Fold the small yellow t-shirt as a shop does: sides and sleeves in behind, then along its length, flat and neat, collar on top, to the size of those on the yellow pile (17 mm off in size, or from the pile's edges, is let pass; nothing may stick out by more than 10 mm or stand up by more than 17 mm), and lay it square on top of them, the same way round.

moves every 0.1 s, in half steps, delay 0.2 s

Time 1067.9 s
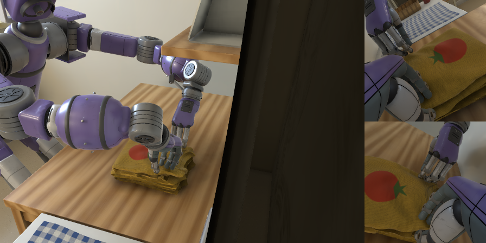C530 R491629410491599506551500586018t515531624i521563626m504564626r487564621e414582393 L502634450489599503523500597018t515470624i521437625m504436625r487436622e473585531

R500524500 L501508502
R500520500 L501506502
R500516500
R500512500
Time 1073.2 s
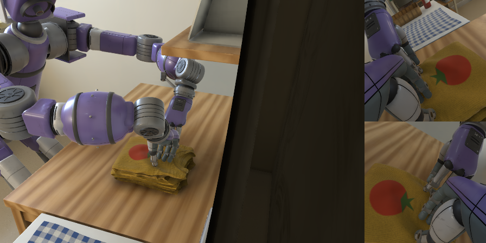C530 R489629420490599504542500591018t515531624i521563626m504563626r487564621e414582393 L496628444489599502523500597017t515469624i521437625m503437625r487436622e473582529

R502514506 L501514504
R500522500e501504502 L499522498
R500528500 L499528498m501497501
R500528500 L499528498
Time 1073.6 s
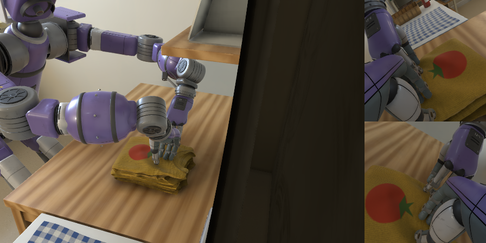C530 R490631422490599504542500591018t515531624i521563626m504563625r487564621e415582394 L496631446489599502523500597017t515469624i521437625m504437625r487436622e473583531

R501522502 L499522498
Lm500498500
R500504500m499503500
R500494500 L499494496
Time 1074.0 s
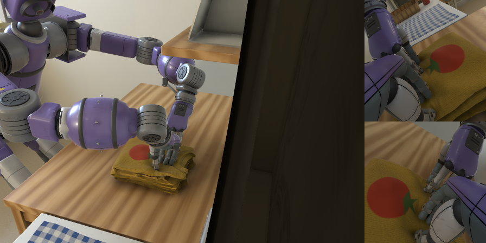C530 R490635422490599505542500591018t515531624i521563626m504562625r487564621e415584395 L496634446489599502523501597018t515469624i521437625m505436626r487436622e473585531

R500482500t500499501 L499482496
R500474500m500504501 L497472497
R498472501 L496470499e503478501
R490480503500496500500 L490480501
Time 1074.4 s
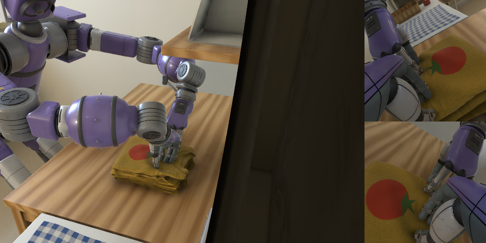C530 R490631422490599505542500591019t515530625i521563626m503563625r487564621e415583394 L496631446489599502523501597018t515469624i521437625m504437625r487436622e473584531

R483490505500492500500m501503501 L480490502m499498500
R470498510500488500500 L466496507
R460498513500482500500m501502501 L456498508m499498501
R454498513500480500500e474496477 L454498508m499497501
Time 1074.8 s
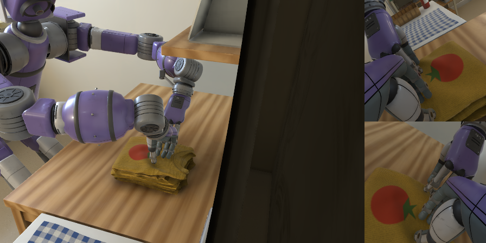C530 R486629422490599504538500593019t515530625i521563626m504564625r487564621e412582392 L492628447489599502523500597017t515469624i521437625m504438625r487436622e474582535

R452498513500480500500 L454500508
R462500512498484501500 L462500506m499496501
R474500510501488502500 L474500504
R487508506501492502500 L487506500m499495501e501494502
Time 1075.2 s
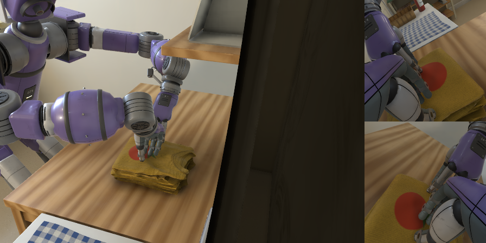C530 R477628424490599503526500596019t515530625i521563626m504562625r487564621e407582387 L483628449490599502523500597017t515470624i521437625m504438625r487436622e474582541

R497516505 L495514497
R499524504t500501499 L499522496
R499528504m500505500 L499528496m500494500
R499526503 L499524496
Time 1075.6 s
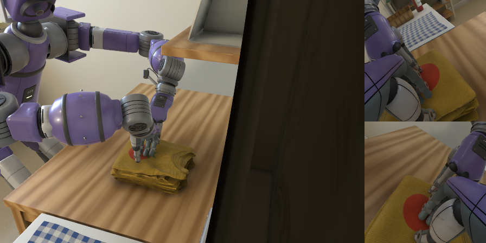C530 R475631425489599503524500597018t515530625i521563626m504562625r487564621e406583387 L481631449489599502523500597017t515470624i521437625m503438625r487436622e474582542

R501520504 L499518496
R501512504m500506501 L499510496m500493501
R499504504 Lm500493502
R499494504m500507502 L499494496m500492502
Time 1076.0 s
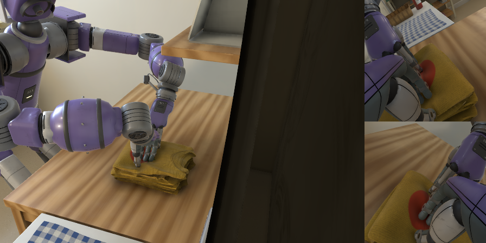C530 R475635425489599503524499597017t515531624i521563626m504561624r487564621e406585387 L481634449489599502523501597017t515470624i521437625m504438624r487436622e473584542

R501482504t500499501 L499482496t500500501r501500500
R501474504m500508502 L498472494
R499472504 L496470495m500493502
R499482504 L496480495
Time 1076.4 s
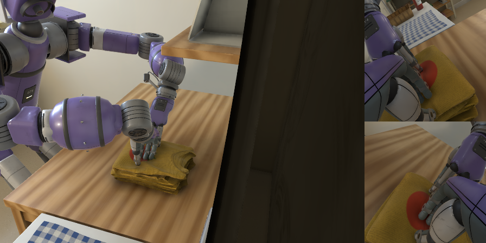C530 R475631424489599503523500597018t515530625i521563626m504563625r487564621e406584387 L482631450489599502522501597018t515470625i521437625m504437625r488436622e473583542

Lr499500500
hold
R502500506 Lt500500499m500495500
R501498504 L498498492
R498498494 L495496485m500495500
R495496485 L491494473
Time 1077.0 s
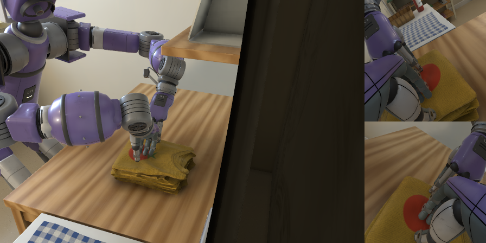C530 R475629424489599503524499597019t515530625i521563626m504563626r487564621e406583387 L482629450489599502522501597018t515469625i521437625m504436626r487436622e474582542

R495496478e492488494 L490496468
R496498480m499506501 L490498470
R497506490 L494504481m499494501
R500514500m499506500 L496512489
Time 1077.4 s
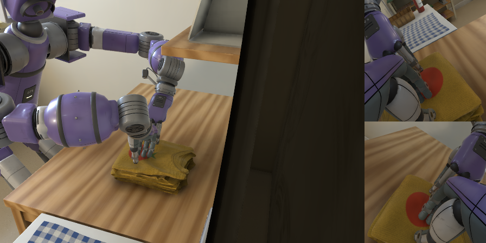C530 R474629420489599503524499597019t515530625i521563626m504564626r487564621e405582385 L480628445489599502522501597018t515470624i521437625m504437625r487436622e474582538

R501524504 L498522492e499502492
R502528506 L496528495
R502524506m500507501 L496524495
R502520506 L496518495
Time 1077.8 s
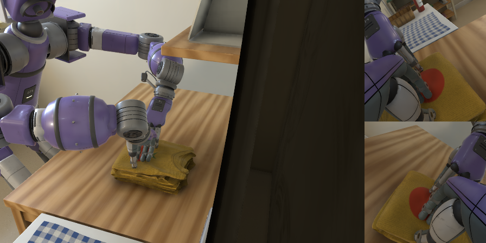C530 R474632419489599503524499597019t515530625i521563626m504563625r487564621e404584385 L480632444489599502522501597018t515470624i521437625m504437625r487436622e474583537

L498510494
hold
R502494506m500508502 L496494495t501501501
R502482506 L496482495m500493502
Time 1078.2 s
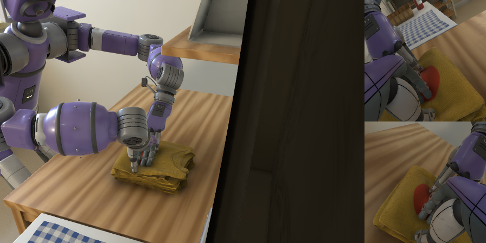C530 R474635419489599503524499597019t515530625i521563626m504563624r487564621e404585386 L480634444489599502522501597017t515469624i521437625m504437625r487436622e473584537

R502474506 L496472495
R498470507 L496470495m501493501
R490480507 L487480498
R482490510 L477490499t500499500
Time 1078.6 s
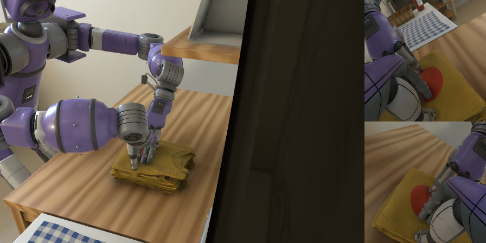C530 R474631419489599503523500597019t515530625i521563626m504564625r487564621e404583385 L480630444489599502522501598019t515470625i521437625m504436626r487436622e474582537

R471496514 L463494501m500494501
R459496515 L449496506
R455496517e461492477 L444496508e500488515
R457498516 L447498506e501488508
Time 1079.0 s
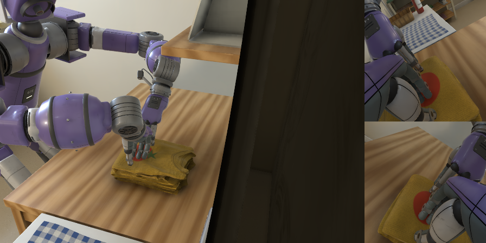C530 R468629420489599503523500597019t515530625i521563626m504564625r487564621e398583381 L475628445489599502522501598018t515470625i521437625m504437625r487436622e474581540

R464498514 L455498504m500493501e500490506
R476500512 L467500502
R490506507 L480506498
R497514505 L491514497
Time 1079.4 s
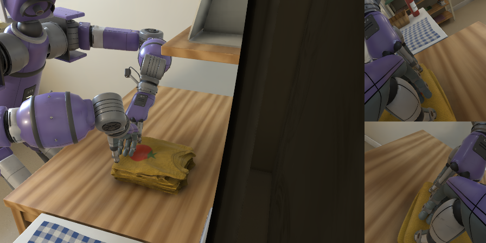C530 R460628422490599503523500597019t515530625i521563626m504564625r487564621e392582377 L466628447489599502522501598017t515469625i521437625m504437625r487436622e474580544

R502524506m499506502 L494522496
R504528505 L494528496
R504526505 L494526496
R503518503 L496518495
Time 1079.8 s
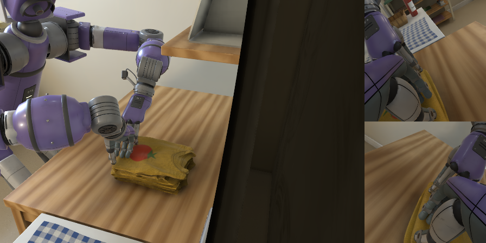C530 R458632423489599503523499597019t515530625i521563626m504564626r487564621e391584378 L464632448489599502522501598018t515469625i521437625m504437625r487436622e473582544

R501510504m499506500 L496510495
Rt500500499m499506500
R503492503 L496492495
R503480503t500500499 L496480495t499501499r501500500
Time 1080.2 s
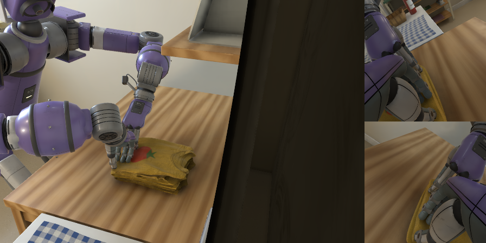C530 R458635423489599503523499597019t515530625i521563626m504563625r487564621e391585378 L464635448489599501522501598018t515469625i521437625m504437625r487436622e473583544

R503472503 L494472496
R502472508 L495470497m501493501
R505480517 L498478507
R509488527t500500501 L501488516r499500500
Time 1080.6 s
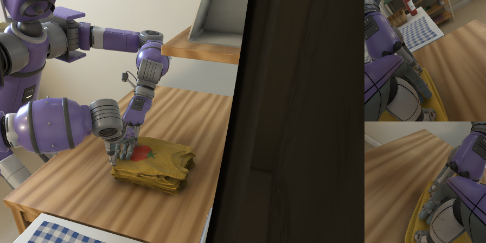C530 R459631422489599503523500597018t515530624i521563626m504563625r487564621e391583377 L464630448489599502522501598018t515470624i521437625m504437625r488436622e473581544

R509494535 L503494522t500499501
R508498533 L503498522e498492521
R505504523e514496506 L501506510m500493501
R504514511m500507502e508498504 L498514501
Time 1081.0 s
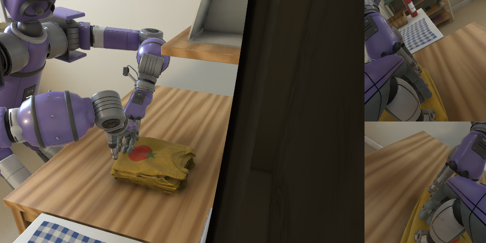C530 R460629427489599503523500597019t515530625i521563626m504563625r487564621e394583379 L465628452489599502522501598018t515470624i521437625m505437625r487436622e473580549

R502522506 L496522495
R502528506 L496528495m499493501
R502524506m500507501 L496526495
R502518506 L498518494
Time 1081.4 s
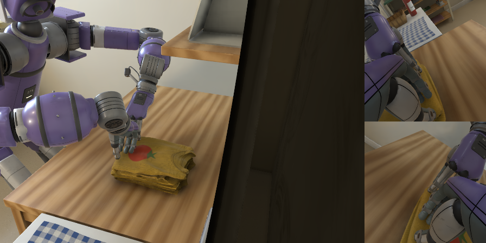C530 R460632429489599503523500597019t515530625i521563626m504564626r487564621e394584379 L465632454489599502522501598018t515469625i521437625m504437625r487436622e473582550

R500510506 L498510494
R500502506
R500490506m500508501 L498490494
R502480506 L498480494r501500500
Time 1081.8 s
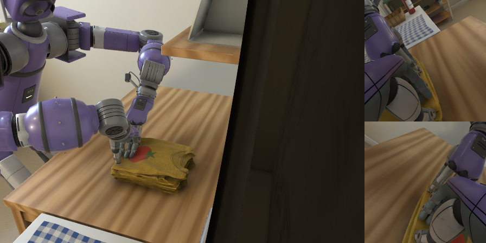C530 R460635429489599503524500597018t515530625i521563626m504563626r487564621e394585379 L465635454489599501522501597017t515469625i521437625m504437625r487436622e472583550

R502472506t500500499m500508500 L498472494
R500472506 L496472495
R500482506 L496482495
hold
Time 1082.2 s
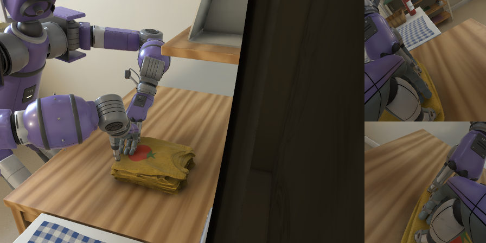C530 R460631429489599503524500597018t515530624i521563626m504563625r487564621e394583379 L466630454489599501522501597018t515469625i521437625m504437625r488436622e473581550

Rt500500501 L498498494
Rm500508502
R500496506 L498498494
R499492504498502501500 L497494497502498499500
R496486501499504498500 L496488499502496499500
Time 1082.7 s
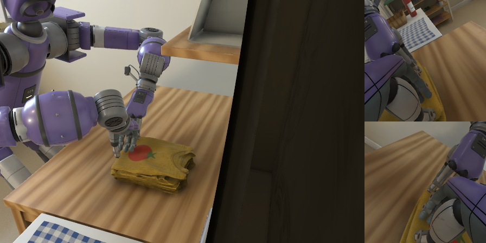C530 R460629429489599503524500597019t515530625i521563626m504563625r487564621e394583379 L465629454489599501522501597018t515469625i521437625m504437625r488436622e473581550

R493480498499508498500 L495480504502492499500
R489474493497512499500 L494476508502486499500
R488474489497516499500m500503501 L494476513502484499500m500498501
R489476485500518500500m500497500e472480486 L494476514501484497500m500503500e496474520
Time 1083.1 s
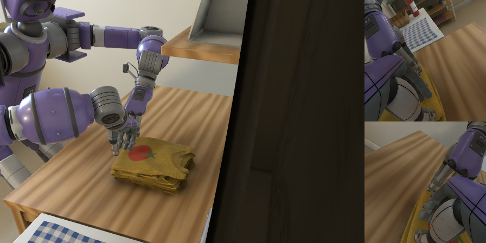C530 R459626428490599503529500596021t515530625i521563626m504569626r487564621e391581377 L465626455489599501517501598020t515469625i521437625m504432626r488436622e473578552

R489478485500518500500m500494499 L495478512499482498500m500506499
R489480487499518498500m500494499 L497480511500480500500
R489484487497520499500m500496499 L496482514502480499500m500504499
R489484485498522501500 L497482516504480499500
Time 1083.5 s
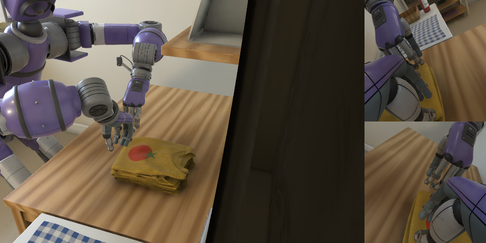C530 R457621425491600504541500591020t515530625i521563626m504566626r487564621e385578374 L464621457491600500504501600019t515469625i521437625m504434626r488436622e472574556

R487482485498524501500 L495482516502476499500
R487482485498524501500 L495484516502474499500
R486482483498526501500 L497482516504474499500
R488482483498528501500 L497482516504474499500
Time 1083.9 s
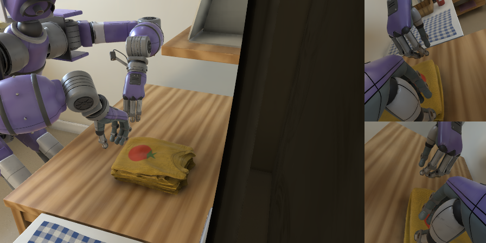C530 R454617422492600504556501583019t515530625i521563626m504564625r487564621e378576372 L463617461491600500486499599018t515469625i521437625m504437625r488436622e471570560

R488482481496528501500 L495482516504472499500e495474512
R486482481496528501500 L495482518504470499500
R486482481496530501500 L497482518504470501500
R486484483497530503500 L497484516504470501500
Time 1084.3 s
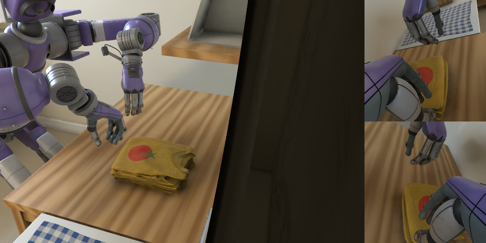C530 R451613418492600503572504569019t515530625i521563626m504564625r487564621e371573371 L462613464492600500466497594018t515469625i521437625m504437625r488436622e469566562

R488484483497530503500 L495484516504470501500
R488484483497528503500 L495484516504472501500
R486486483497528503500 L497484516503472501500
R488486483497526503500 L497486516503474501500
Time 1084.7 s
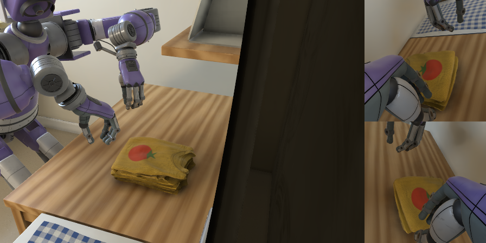C530 R449609414491600503586506551019t515530625i521563626m504564625r487564621e365571370 L461609468491600501446494584018t515469625i521437625m504437625r488436622e469562562

R489486485498526501500e483486499 L496488514504474501500
R489488487499524503500 L496488514505476503500
R489490487499522503500 L498488513503478503500
R492490488497522503500 L499490511503478501500
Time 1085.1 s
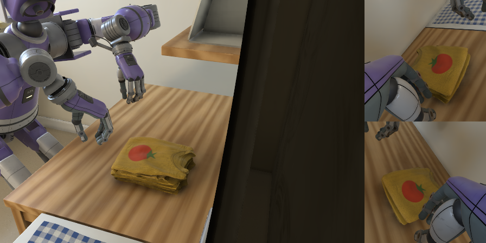C530 R446607411490599503594508532019t515530625i521563626m504564625r487564621e361569370 L460606472490599502430492571018t515469625i521437625m504437625r488436622e469559561

R493490490497518503500 L499492509503482501500e497480490
R493492490499516503500 L499492509503484501500
R495494491501514502500 L499494509503486501500
R496496493501510502500 L498496507503490501500
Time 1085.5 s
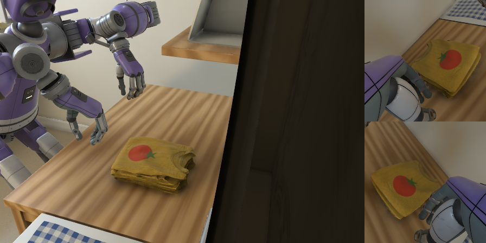C530 R444604408488599503598511518019t515530625i521563626m504564625r487564621e360568370 L460604474488599502420489559018t515469625i521437625m504437625r488436622e468556561

R496498495498506501500 L499498504502494499500
R497498499498504501500 L499498503500496500500
R500498500
hold
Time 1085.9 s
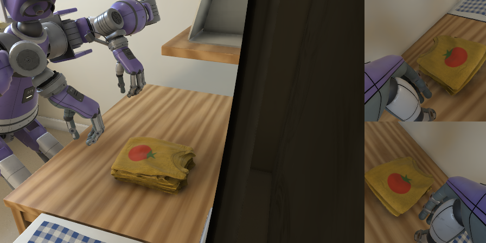C530 R443604407488599504599512511019t515530625i521563626m504564625r487564621e359568370 L459603475488599502416489553018t515469625i521437625m504437625r488436622e468555560

hold
hold
R507502496503506501500t500495500i500505500m500504500r500505500 L510502499499494503500t500505499i500495500m500495500r499495500
R516504491506512504500t500490500i500510500m500510500r500510500 L518504498498488507500t500511499i500490500m500490500r499490500
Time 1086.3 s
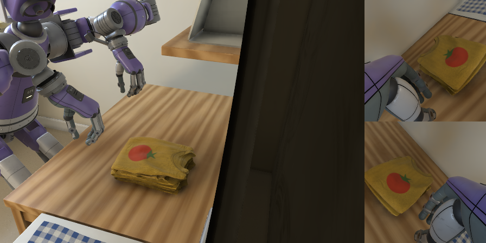C530 R443603407488599504599512510019t515530625i521563626m504564625r487564621e359568370 L459603475487599502416488553018t515469625i521437625m504437625r488436622e468555560

R522506489506514506500t500490500i500510500m500510500r500510500 L525506498499486509500i500490500m500489500r500490500
R524506488506516506500 L527506500499484509500i500493500r500493500
R525506488506518506500 L527506500497482509500
R525508488509518508500 L527506500497482509500
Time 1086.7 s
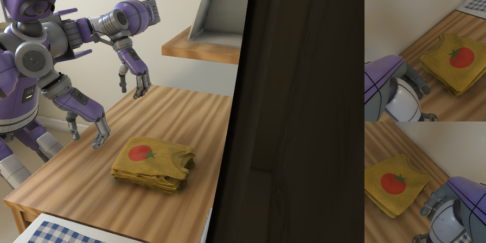C530 R447604405484598509599516501038t515521625i521573626m504573625r487574621e363568370 L464604475482598499412484544038t515480624i521427625m504426625r488426622e468557561

R527508487509520508500 L531508498497480509500
R529508486507522508500 L532508496495478510500
R529508486509522508500 L533508498495478512500
R530508488509522508500 L531510498495478512500
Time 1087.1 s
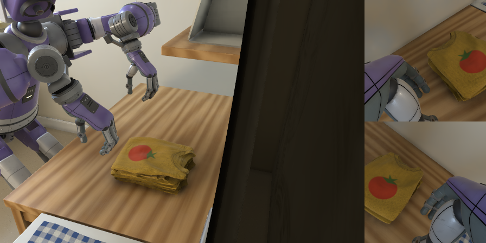C530 R453606402480596518597523487040t515520625i521574626m504574625r487575621e369568371 L470605474475596493408478531040t514480624i521426625m504425625r487425622e469559561

R532510488509524510500 L533510498495476512500
R531512486509526510500 L532510496495476512500
R530512488509526510500 L532512496494474514500e501504497
R530512488512526511500 L532512496494474514500
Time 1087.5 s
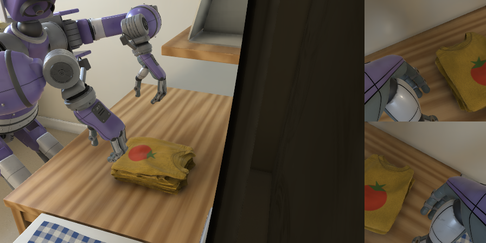C530 R460608400478593529591531472040t515520625i521574626m504574625r487575621e376568372 L477607474467593484406470516040t514480624i521426625m504425625r487425622e469562561

R530512488512526511500 L532512496496474514500
R530514490511526509500 L532516496496472514500
R530514490509526510500e528496510 L530516495494472514500
R529516491510528511500 L528514495494472514500
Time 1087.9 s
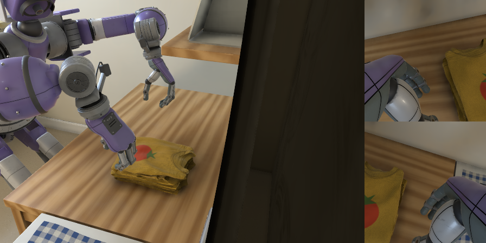C530 R466610398477588542581541458040t515520625i521574626m504574625r487575621e383569374 L484610472461588473409459498040t514480624i521426625m504425625r487425622e470563560

R529514493512530511500 L527514493494472514500
R527516493512528511500 L527516493494472514500
R525516494512528511500 L527518493494472514500e503506491
R526516496510528511500 L525516492494472514500
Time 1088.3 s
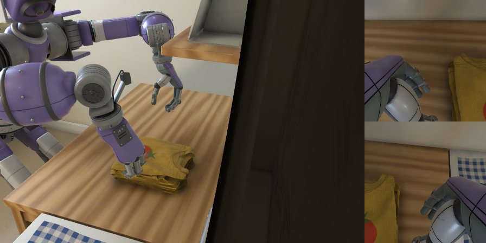C530 R473614397480582554566552446040t515520625i521574626m504574625r487575621e391569377 L490613471458582461416449481040t514480624i521426625m504425625r487425622e471567558

R526518496510528511500 L523518493495472516500
R525518498512528511500 L523520493495472516500
R523518499512528511500 L520518491494472514500
R521518500512528511500 L518518490496472514500
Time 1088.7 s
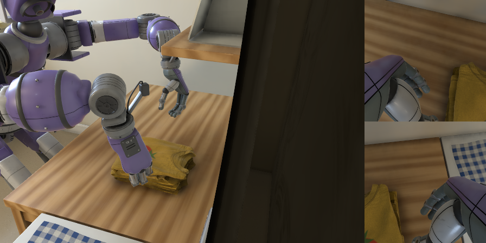C530 R478617397486575565549562439040t515520625i521574626m504574625r487575621e397570380 L495617468459575449429438467040t514480624i521426625m504425625r487425622e472569556

R520518502511528509500 L518518490496472514500
R520518502509526510500 L516518491494474514500
R518518503509524510500 L514518491494476514500
R516518503509526510500 L512518492496474514500
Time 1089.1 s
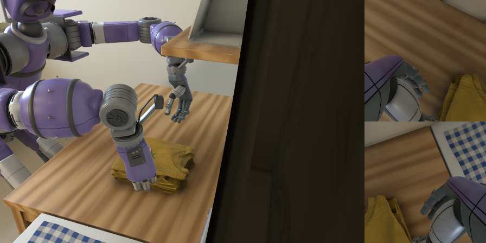C530 R483621397494568573530571436040t515520625i521574626m504574625r487575621e402573383 L499621466462569438444430456040t514480624i521426625m504425625r487425622e472572554

R516516503509524510500 L511518490495476512500
R514516504509524510500 L511518490495476512500
R513516506509522510500 L510518491495478512500e502504493
R513516506509522508500e514504510 L505516490495478512500
